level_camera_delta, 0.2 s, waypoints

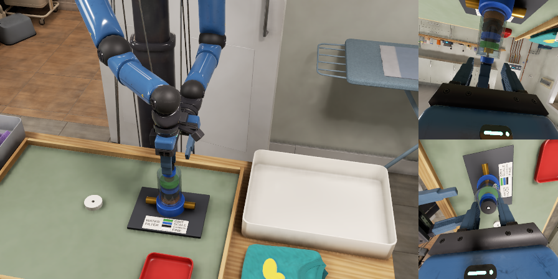R -102 936 1022, -1 100 0, -14 0 -99, 41. L -86 948 1091, -20 34 -92, 98 0 -22, 62. Base. Camera 1134, 1 64 77, 100 -1 0

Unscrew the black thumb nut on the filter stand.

R500499500500498500460 B500500500
